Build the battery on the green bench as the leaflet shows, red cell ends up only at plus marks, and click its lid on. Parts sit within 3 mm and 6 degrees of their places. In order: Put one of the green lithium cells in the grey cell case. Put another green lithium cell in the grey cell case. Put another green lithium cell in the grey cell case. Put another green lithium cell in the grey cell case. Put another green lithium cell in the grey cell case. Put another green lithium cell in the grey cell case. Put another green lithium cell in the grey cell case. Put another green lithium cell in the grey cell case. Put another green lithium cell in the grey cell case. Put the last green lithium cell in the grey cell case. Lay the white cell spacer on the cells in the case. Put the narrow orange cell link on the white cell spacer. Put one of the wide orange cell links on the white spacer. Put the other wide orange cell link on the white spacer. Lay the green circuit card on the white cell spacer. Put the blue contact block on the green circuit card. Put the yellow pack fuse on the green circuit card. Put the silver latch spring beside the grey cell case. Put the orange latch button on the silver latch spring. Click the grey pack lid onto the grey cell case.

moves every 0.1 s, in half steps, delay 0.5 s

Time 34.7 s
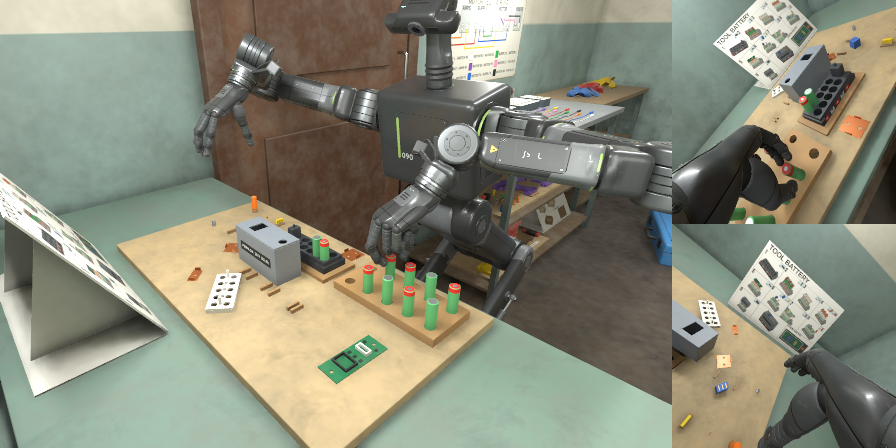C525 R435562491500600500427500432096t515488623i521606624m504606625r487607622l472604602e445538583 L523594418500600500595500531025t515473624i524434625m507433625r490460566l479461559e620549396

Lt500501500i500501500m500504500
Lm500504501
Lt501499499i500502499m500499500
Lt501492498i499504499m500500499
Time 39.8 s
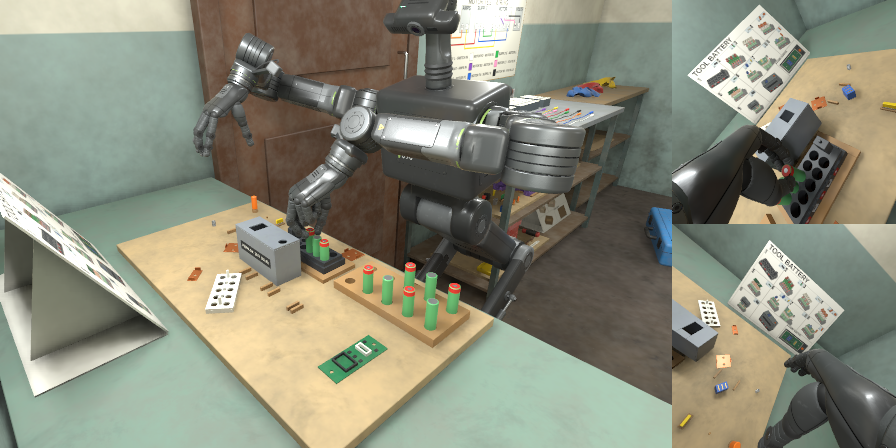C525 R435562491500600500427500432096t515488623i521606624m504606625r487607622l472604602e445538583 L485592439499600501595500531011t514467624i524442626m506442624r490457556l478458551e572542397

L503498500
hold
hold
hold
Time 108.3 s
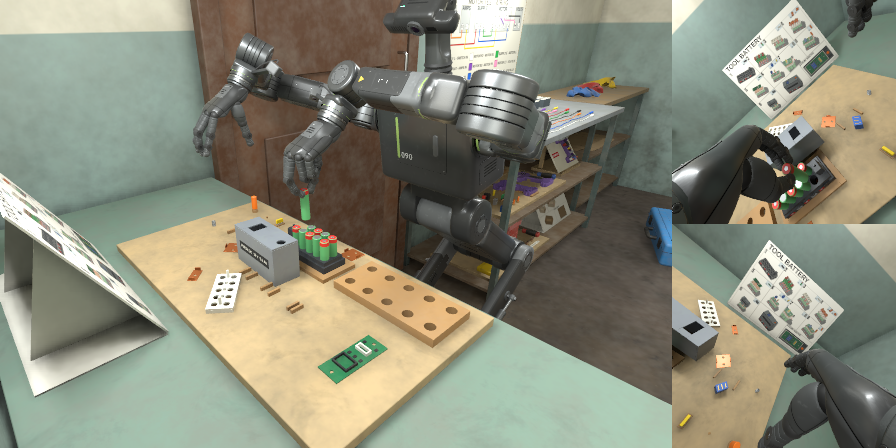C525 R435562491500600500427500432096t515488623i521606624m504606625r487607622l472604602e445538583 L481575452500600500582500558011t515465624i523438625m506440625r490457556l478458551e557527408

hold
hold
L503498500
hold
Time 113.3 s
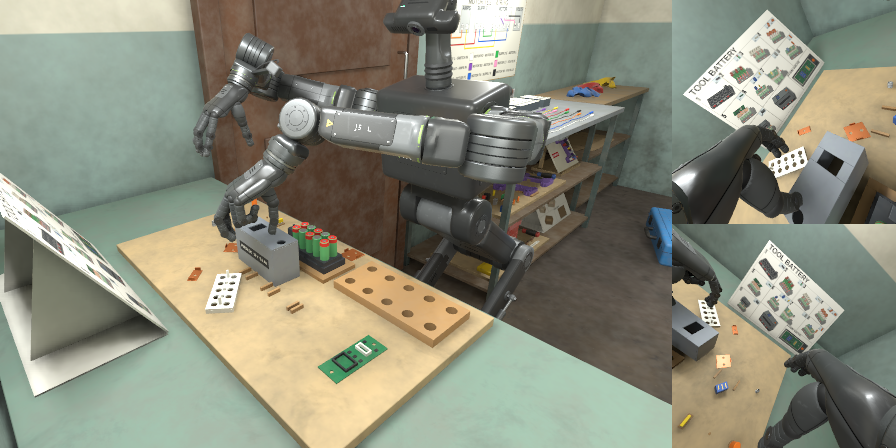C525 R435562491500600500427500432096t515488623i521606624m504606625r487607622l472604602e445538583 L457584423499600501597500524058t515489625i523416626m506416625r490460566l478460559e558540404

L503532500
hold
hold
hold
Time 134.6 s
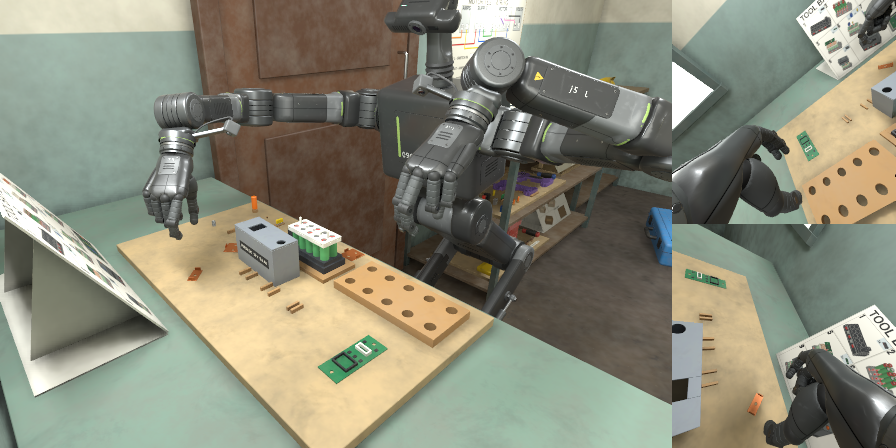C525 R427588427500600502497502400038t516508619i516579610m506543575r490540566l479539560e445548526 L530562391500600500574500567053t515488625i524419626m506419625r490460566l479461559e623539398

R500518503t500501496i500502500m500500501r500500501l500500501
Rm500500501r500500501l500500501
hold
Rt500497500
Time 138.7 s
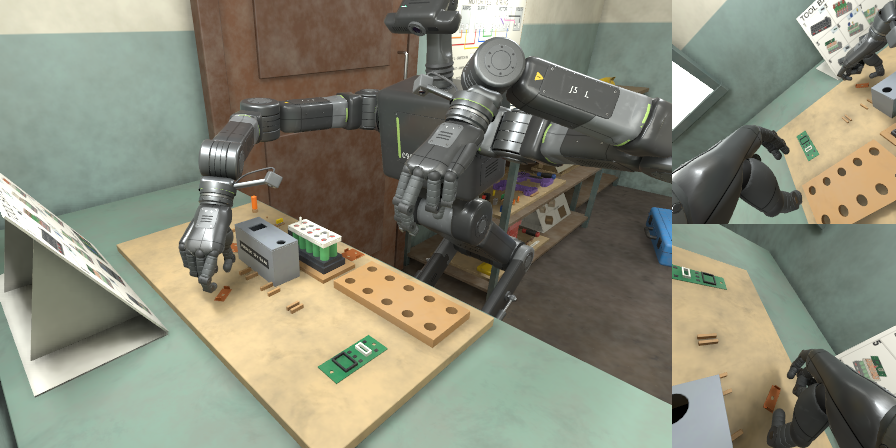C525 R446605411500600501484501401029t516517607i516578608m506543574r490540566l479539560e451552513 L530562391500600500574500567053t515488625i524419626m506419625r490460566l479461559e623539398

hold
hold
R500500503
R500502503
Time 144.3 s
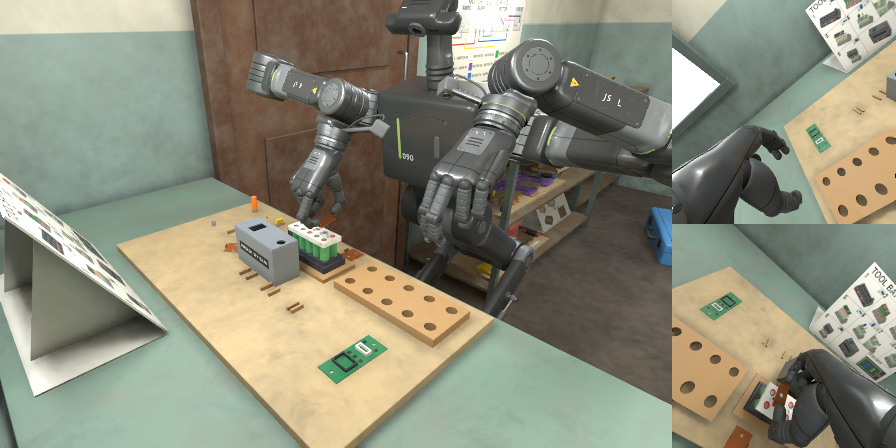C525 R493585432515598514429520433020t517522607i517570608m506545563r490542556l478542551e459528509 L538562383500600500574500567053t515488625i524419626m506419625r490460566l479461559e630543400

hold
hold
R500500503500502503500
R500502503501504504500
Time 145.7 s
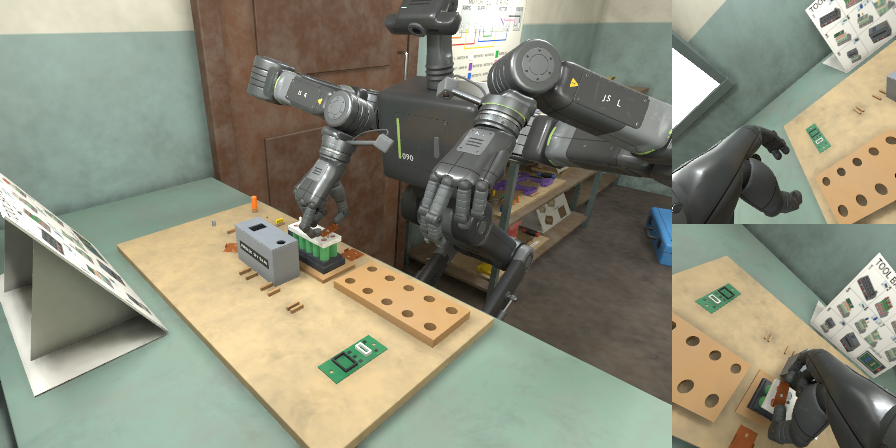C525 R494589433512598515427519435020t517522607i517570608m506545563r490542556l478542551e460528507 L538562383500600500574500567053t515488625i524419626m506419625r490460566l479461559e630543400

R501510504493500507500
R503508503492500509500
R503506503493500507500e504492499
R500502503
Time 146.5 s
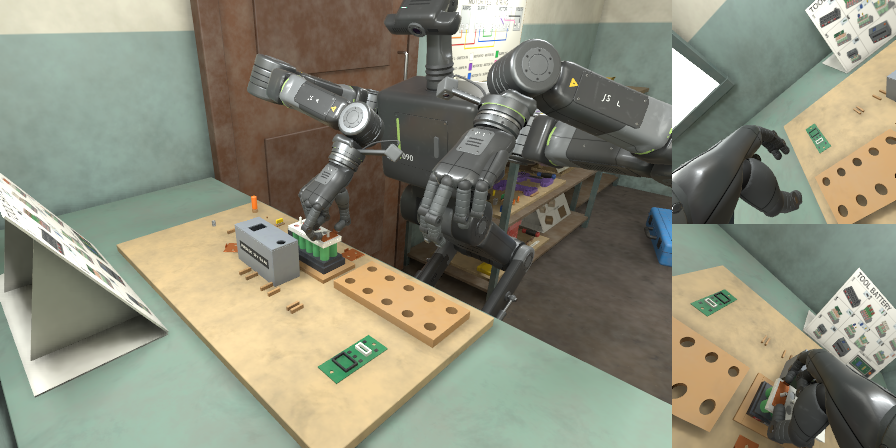C525 R494592433499600503425502433020t518522607i517570608m506545563r490543555l478542551e461527507 L538562383500600500574500567053t515488625i524419626m506419625r490460566l479461559e630542400

Rt500502499i500498499
Rt500499500i500501500
Rt500498500
Rt500497500i500502500
Rt500497500i500503500
Rt499496500i499506500m500500502r500499501l500499501
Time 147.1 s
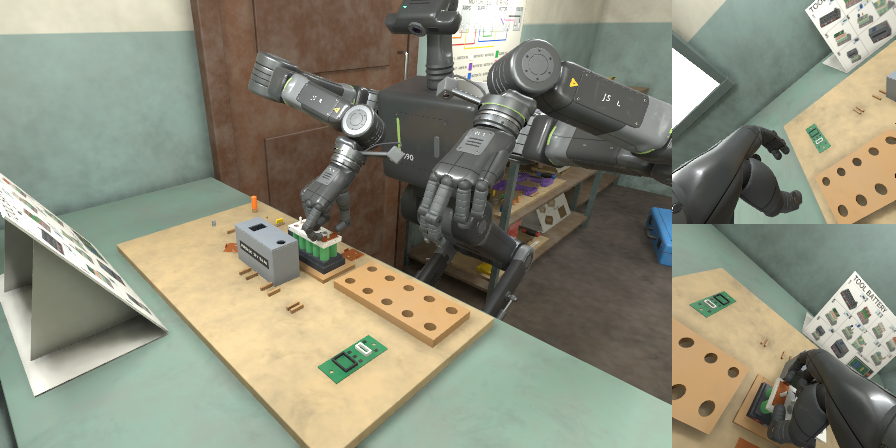C525 R494592433499600502425500433020t518522607i517570608m506545563r490543555l478542551e461526507 L538563383500600500574500567053t515488625i524419626m506419625r490460566l479461559e630542400

Rt499498500m500499506r500499502
Rm500500506r500499505l501498505
Rm500500506r500499504l501499504
R500494503t500499500m500500506r500499507l501499506
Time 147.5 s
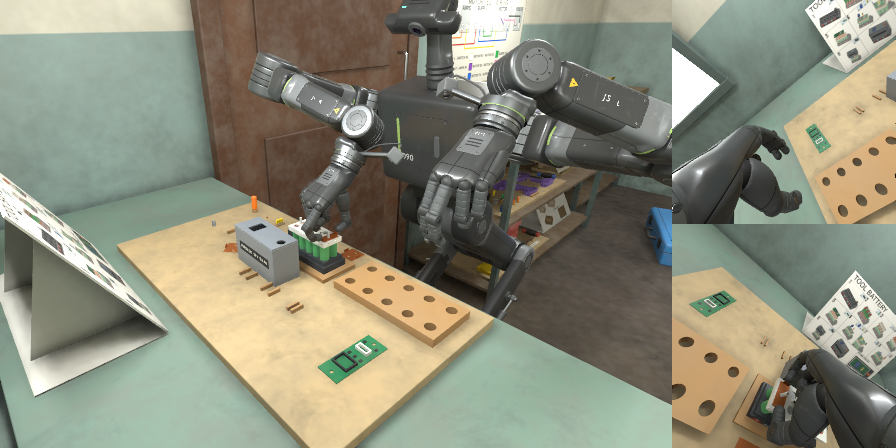C525 R494593433499600502425501433024t518519607i517572608m506545563r490543555l478542551e461526507 L538563383500600500574500567053t515488625i524419626m506419625r490460566l479461559e630542400

R503478506500494500500
R507464510500486500500r500499505l500499504
R510468513500476500500m500500501r500500502
R509482514500466500500
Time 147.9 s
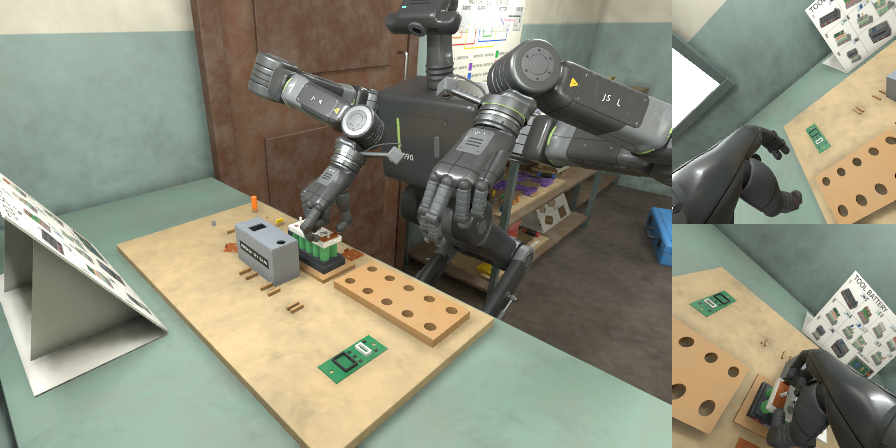C525 R494592433499600502425501433028t517517607i516577608m506544569r490541560l479540555e461526507 L538562383500600500574500567053t515488625i524419626m506419625r490460566l479461559e630542400

R509494514500460500500
R509500514501458501500
R510502515501458501500e481506526
R512502517501458501500e481508526
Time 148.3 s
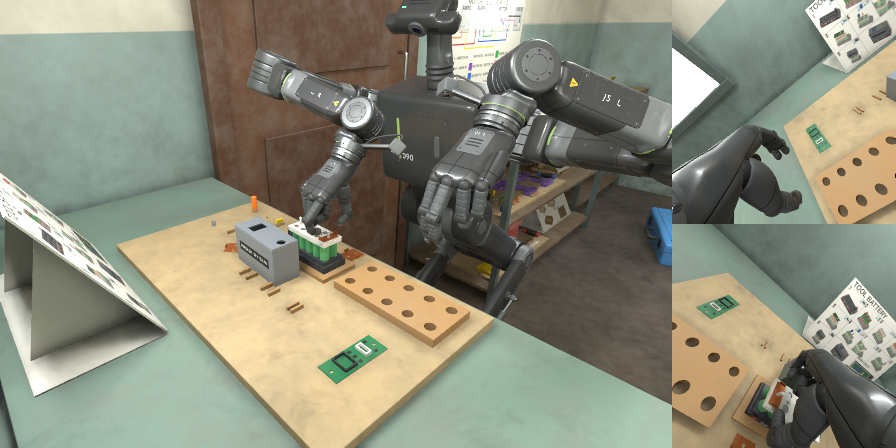C525 R495588434498600502430501429029t517516607i516577608m506544574r490540565l479539559e461525508 L538562383500600500574500567053t515488625i524419626m506419625r490460566l479461559e630542400

R512502517500458500500e482506527
R512502517500458500500e479514527
R512502517500458500500e482514524
R513502518501458501500
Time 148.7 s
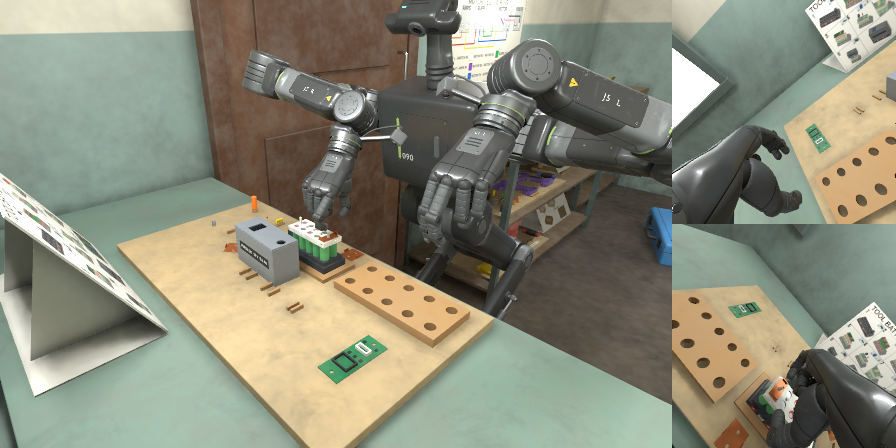C525 R497587436497600503452501412029t517516607i516577608m506544574r490540566l479539560e456526514 L538562383500600500574500567053t515488625i524419626m506419625r490460566l479461559e630542400

R513502515500458503500
R513500515499460501500
R512502517500460500500
R510502518500458500500
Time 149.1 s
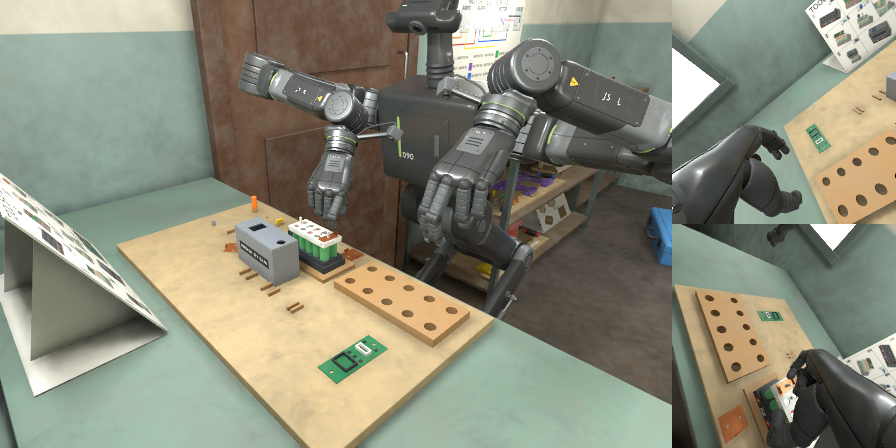C525 R499588439495600502483501401029t517516607i516577608m506544574r490541566l479539560e452528521 L538562383500600500574500567053t515488625i524419626m506419625r490460566l479461559e630542400

R512502517500458500500
R513502518500458500500
R512502517499458501500e493512510
R512504517499458501500
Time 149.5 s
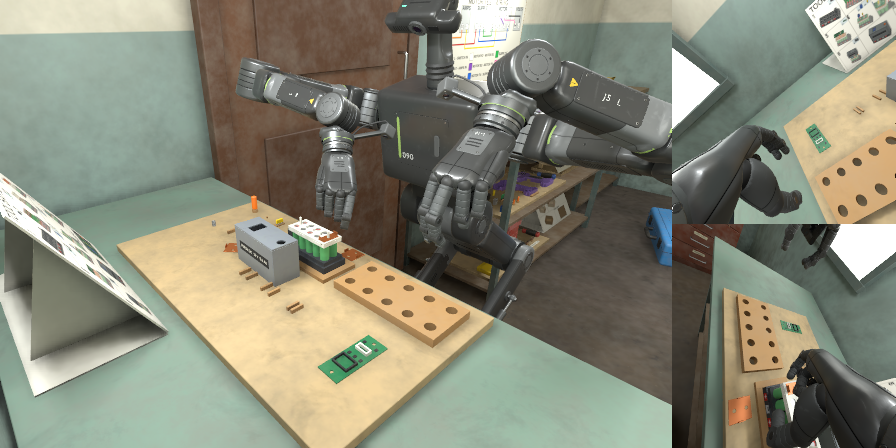C525 R501589441494600501508501400029t517516607i516577608m506544574r490541566l479539560e449530524 L538563383500600500574500567053t515488625i524419626m506419625r490460566l479461559e630542400

R510504515499458501500
R509508514500460500500
R509524514500468500500
R507542513500476500500
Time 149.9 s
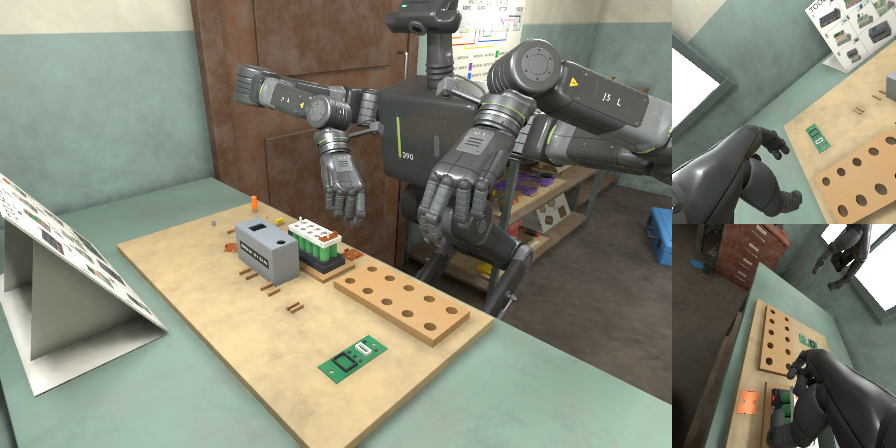C525 R504590444493600499537501407029t517516607i516577608m506544574r490541566l479539560e447533527 L538562383500600500574500567053t515488625i524419626m506419625r490460566l479461559e630542400

R506554508
R501554504e499522496
R501536504e500510497
Re500504500
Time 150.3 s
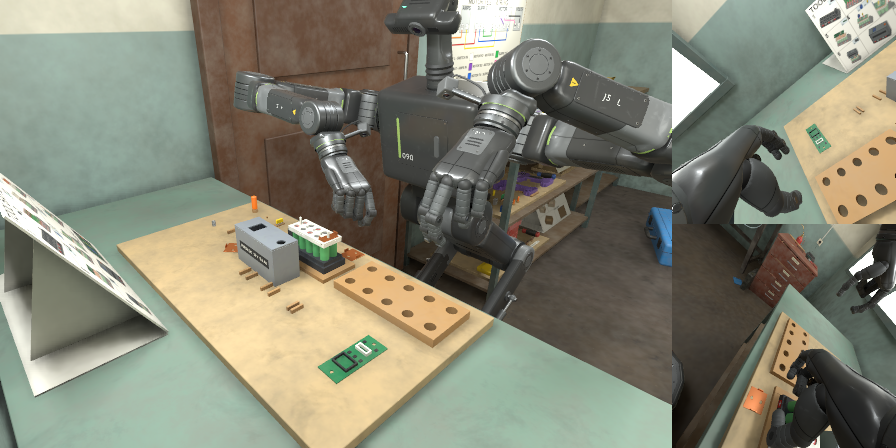C525 R506592447493600496563501422029t517516607i516577608m506544574r490541566l479539560e445539528 L538562383500600500574500567053t515488625i524419626m506419625r490460566l479461559e630542400

hold
hold
hold
hold
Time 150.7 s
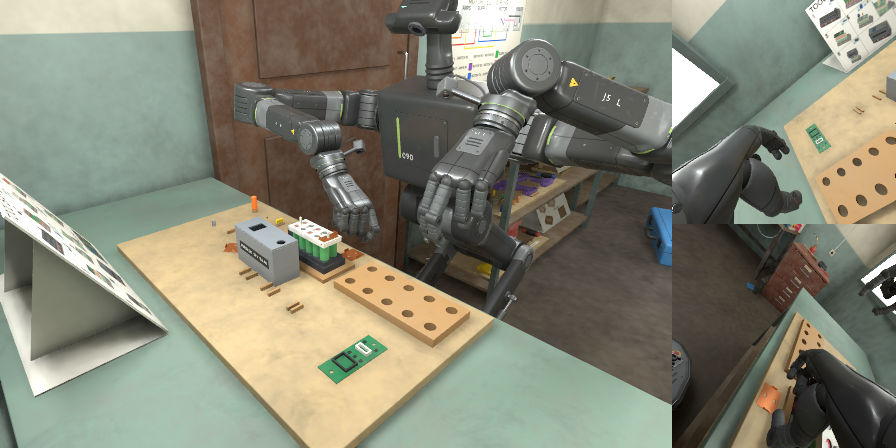C525 R507602448493600496567501426029t517516607i516577608m506544574r490541566l479539560e445544528 L538562383500600500574500567053t515488625i524419626m506419625r490460566l479461559e630542400

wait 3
R500514500499498501500
R501530499
R500538500
R501530501
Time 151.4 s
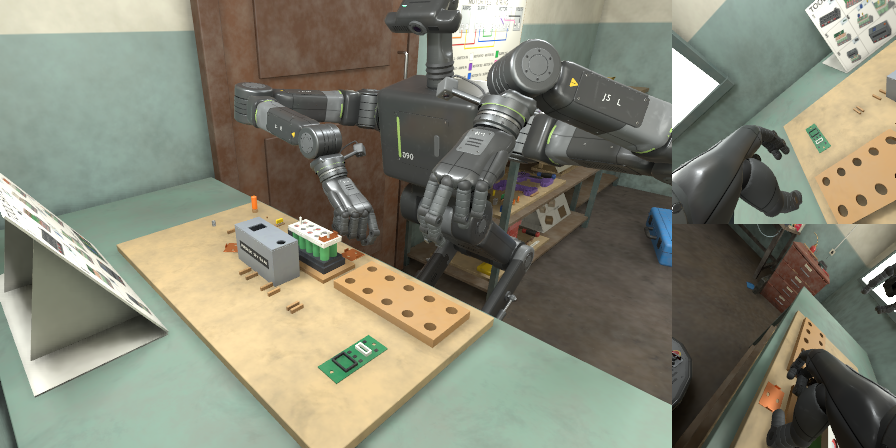C525 R507603448493600496567501426029t517516607i516577608m506544574r490541566l479539560e445544528 L538563383500600500574500567053t515488625i524419626m506419625r490460566l479461559e630542400

R500518503
hold
hold
Rt499503499i500497499
Rt500505499i501494499
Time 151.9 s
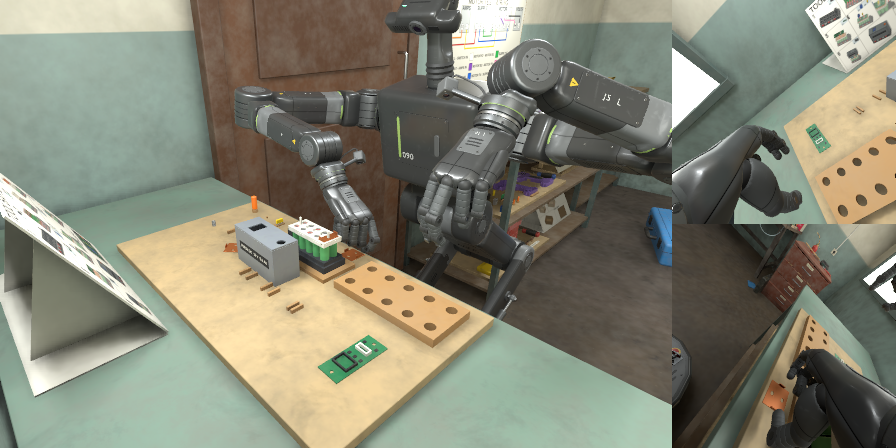C525 R507608447493600495568502427029t517516607i516577608m506544574r490541566l479539560e445548527 L538563383500600500574500567053t515488625i524419626m506419625r490460566l479461559e630542400

Rt500506500
Ri501495500
Ri500495500
hold
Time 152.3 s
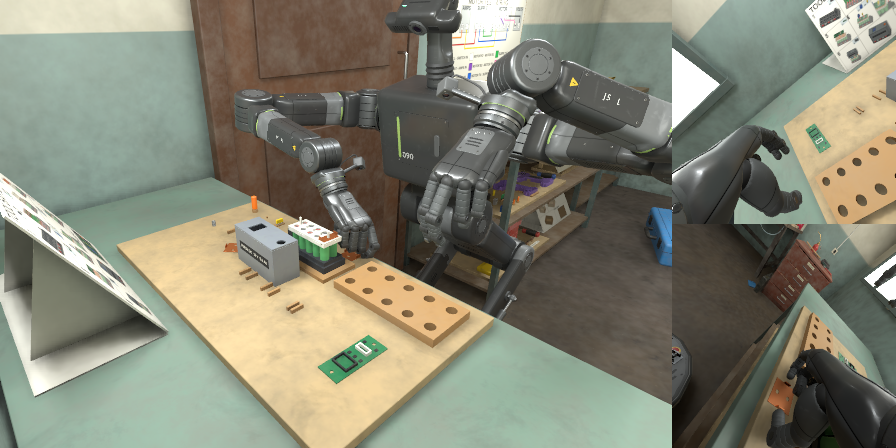C525 R507610448493600495568501427028t516517607i516576608m506544574r490541566l479539560e445549527 L538562383500600500574500567053t515488625i524419626m506419625r490460566l479461559e630542400

Rt500499499i500499499
Rt500502498i500497498m500500498r500500498l500501498
Rt500506498i501495498m500500497r500500497l501500497
Rm500500497l501501497
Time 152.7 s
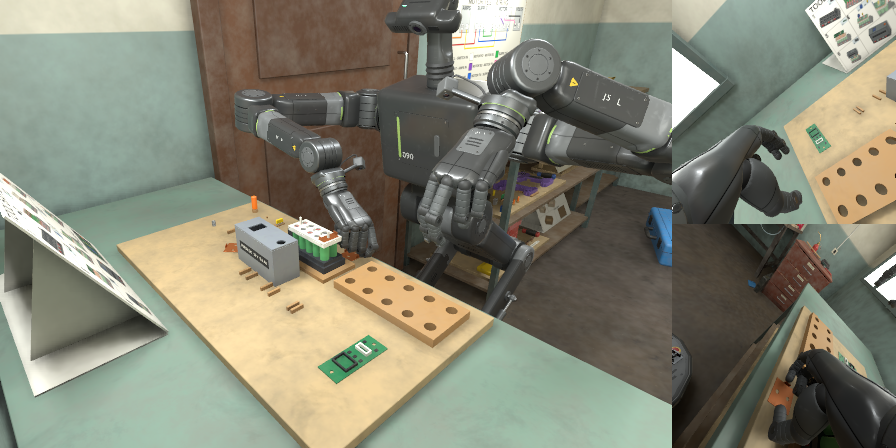C525 R507610448493600495568501427020t516521607i517570608m506544574r490541566l479539560e445549527 L538562383500600500574500567053t515488625i524419626m506419625r490460566l479461559e630542400

Rt500507498i501492498m500500497r500500497l501501497
Rm500500497r500500497
Rm500500497l500500498
Rm500500497r500500497l500500498
hold
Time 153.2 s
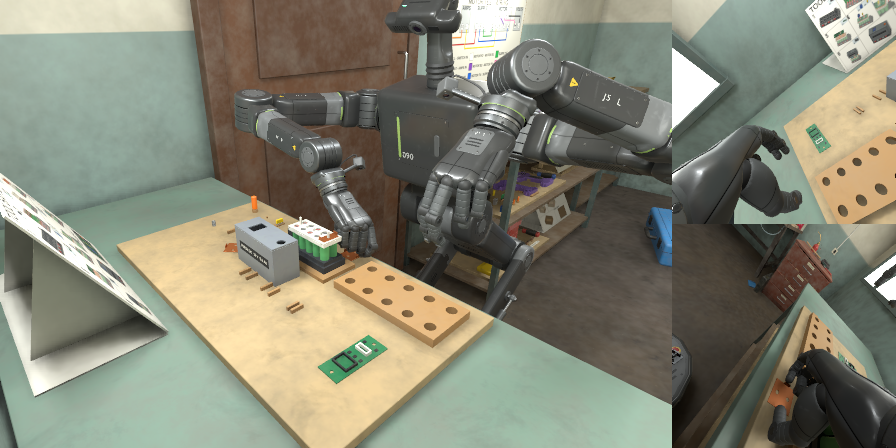C525 R507610448493600495568501427021t516521606i517570607m506544572r490541564l479539558e445549527 L538563383500600500574500567053t515488625i524419626m506419625r490460566l479461559e630542400

Rm500500497r500501497l500501498
R501480501
R501446501m500500497l500501498
R496414499m500501498r499501498
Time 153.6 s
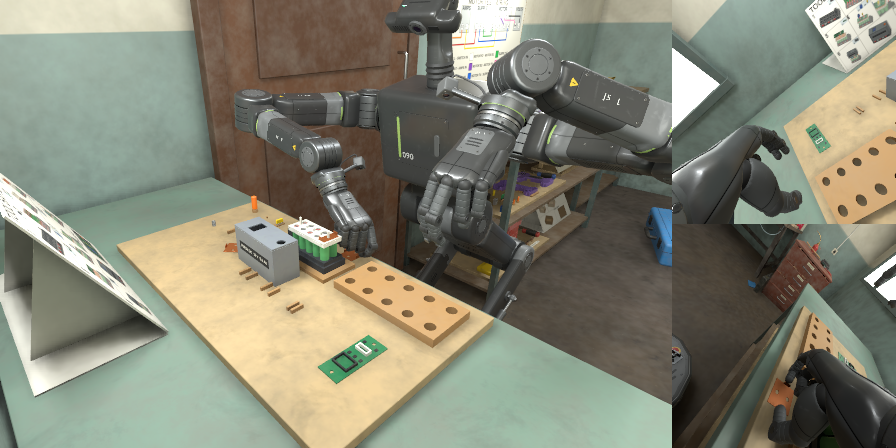C525 R507610448493600495568501427020t516522607i517570608m506544568r490540560l479540554e445549527 L538562383500600500574500567053t515488625i524419626m506419625r490460566l479461559e630542400

R487398496e504448507
R483414495501510501500
R486448495503526503500
R489476495504536501500
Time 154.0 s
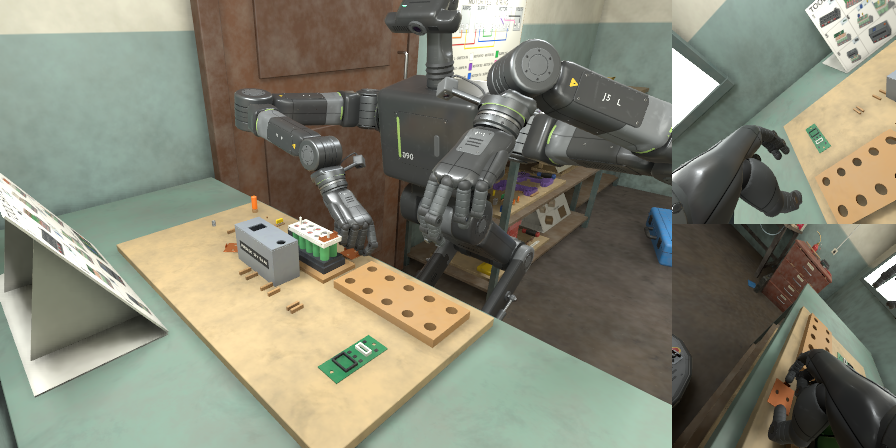C525 R507608447493600495568501427020t516522607i517570608m506544565r491541557l479541552e445548527 L538563383500600500574500567053t515488625i524419626m506419625r490460566l479461559e630542400

R490488496504540501500
R490488496503542503500
R490488496503542503500
R489490495503540503500e514464491
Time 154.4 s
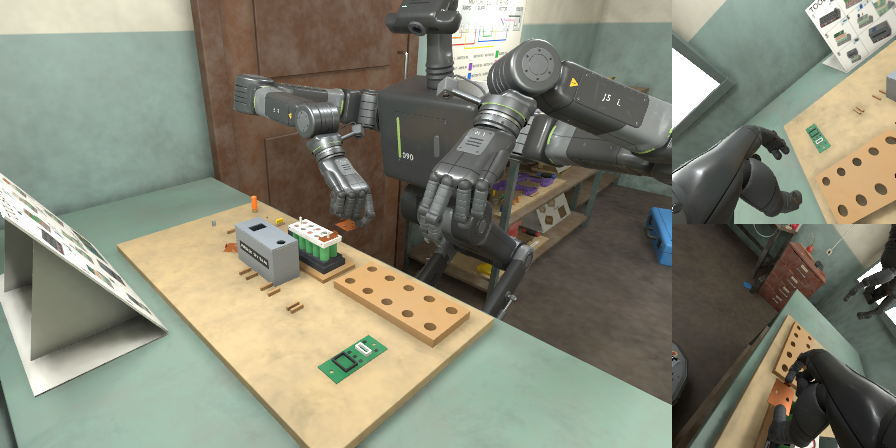C525 R504590446491600496562503421021t516522607i517570608m506545563r490542556l478541551e446537528 L538562383500600500574500567053t515488625i524419626m506419625r490460566l479461559e630542400

R486490495501540501500
R484490493503542503500
R486492495504542501500
R484492493504540501500
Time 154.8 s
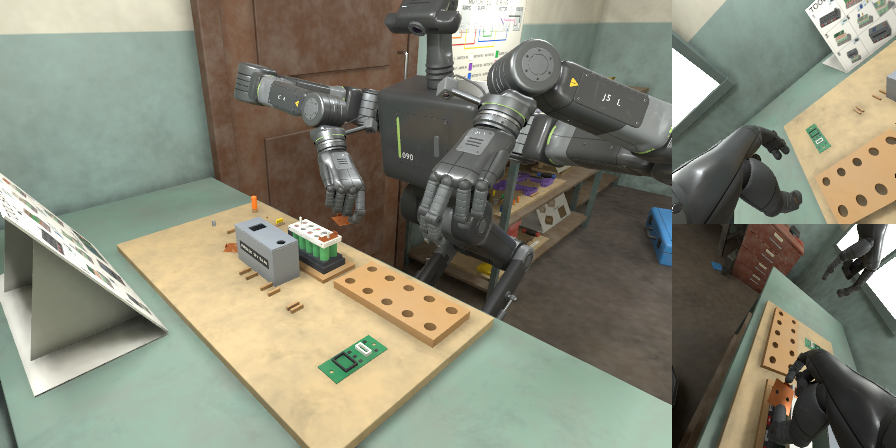C525 R502588445490599502537506407021t516522607i517570608m506545563r490542556l478541551e448531527 L538562383500600500574500567053t515488625i524419626m506419625r490460566l479461559e630542400

R484494493503540500500
R481492493503540500500
R483494495504540499500
R483492495504540499500e519482480
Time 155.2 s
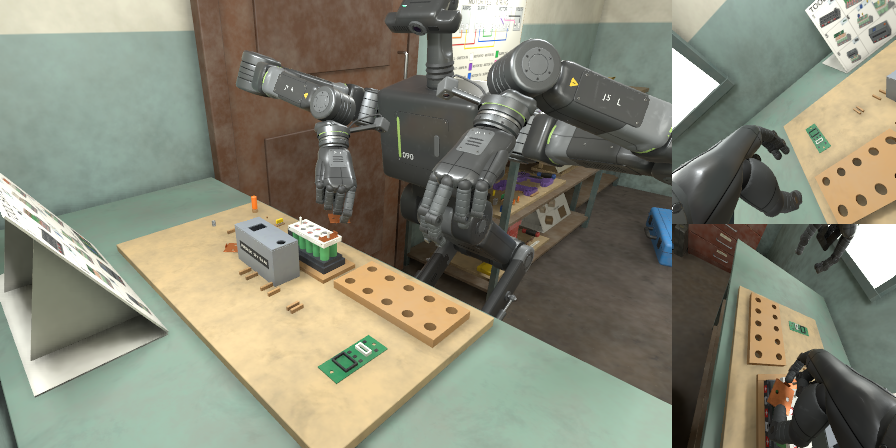C525 R499586443490599507509508401021t516522607i517570608m506545563r490542556l478541551e451525525 L538563383500600500574500567053t515488625i524419626m506419625r490460566l479461559e630542400

R483492492503542500500e522476480
R483492492503540500500
R481494493503540500500
R483494495504540499500
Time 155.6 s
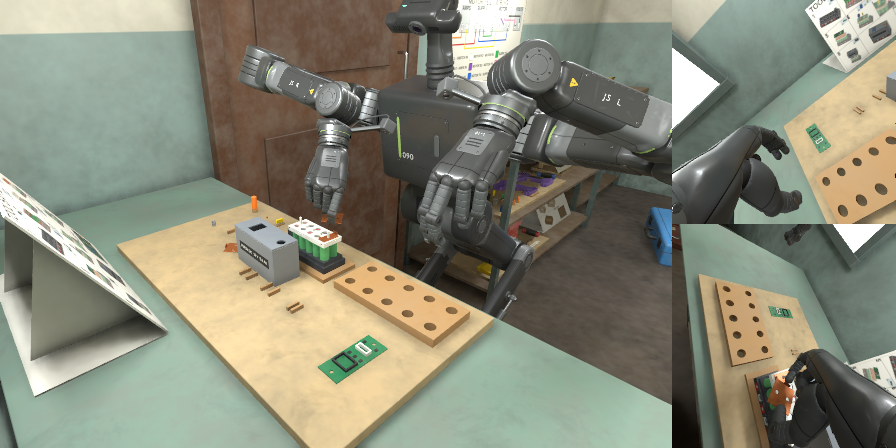C525 R496586442494599512481511402021t516522607i517570608m506545563r490542556l478541551e453523521 L538563383500600500574500567053t515488625i524419626m506419625r490460566l479461559e630542400

R483494495504542499500
R486496495504540499500
R489500497503536500500
R490510499501526499500
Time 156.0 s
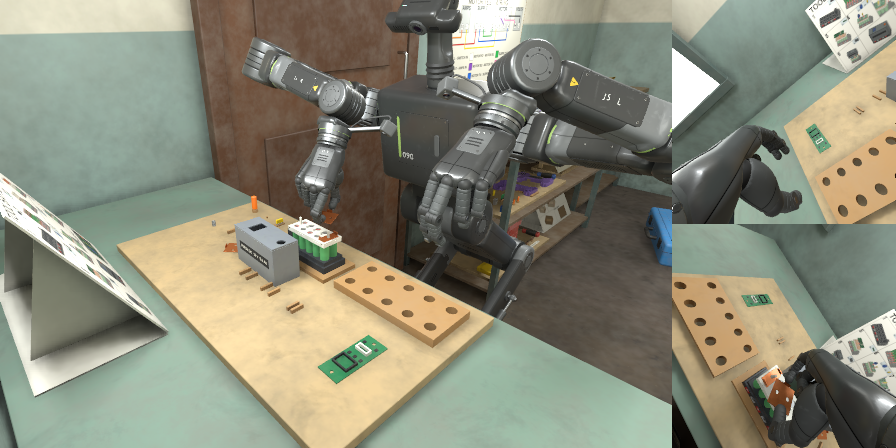C525 R493585440498599515458513410021t516522607i517570608m506545563r490542556l478541551e456519519 L538562383500600500574500567053t515488625i524419626m506419625r490460566l479461559e630542400

R493526499500514500500
R494528500
R496516501
hold
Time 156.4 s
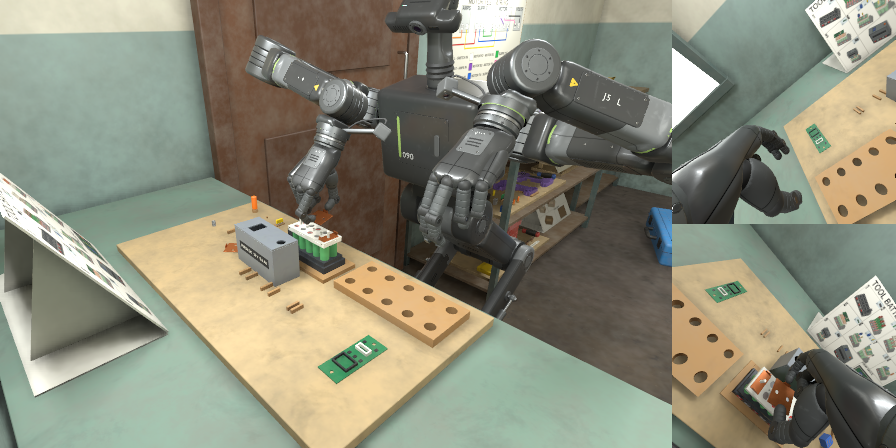C525 R489584439504598518432516428021t516522607i517570608m506545563r490542556l478541551e460518513 L538563383500600500574500567053t515488625i524419626m506419625r490460566l479461559e630542400

R500498503
hold
hold
hold
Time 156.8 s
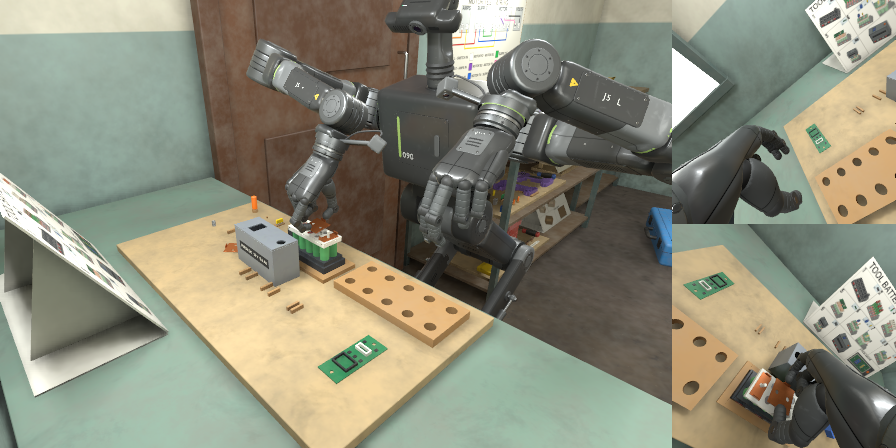C525 R488589438506598518428517433021t516522607i517570608m506545563r490542556l478541551e460521512 L538563383500600500574500567053t515488625i524419626m506419625r490460566l479461559e630542400

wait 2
R501500504497502500500e506494497
R503502503494504503500i502491496r500501500
R503504503494504503500
R503504503
R501504504
R503502506
